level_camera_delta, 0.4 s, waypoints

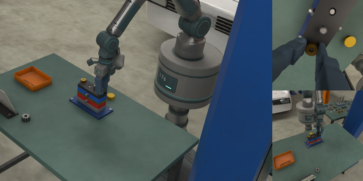R -22 1046 1521, 1 100 -1, 45 0 89, 24. Base. Camera 1170, 7 56 83, 99 -12 0

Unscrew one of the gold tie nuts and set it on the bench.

R490498500500402500476
